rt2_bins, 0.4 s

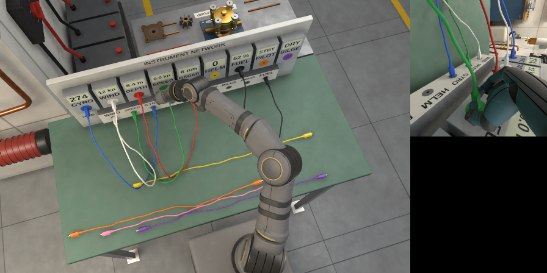R 640 126 182, 67 -9 -74, -5 98 -17, 4, tips 16 26 91, 15 47 92, 6 37 53. Base. Camera 71 149 1181, 35 -10 -93, -29 -96 -1

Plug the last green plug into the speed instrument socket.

0 132 126 128 128 128 128 255 129 139 118 131 119 117 128 128 128 128 128 128
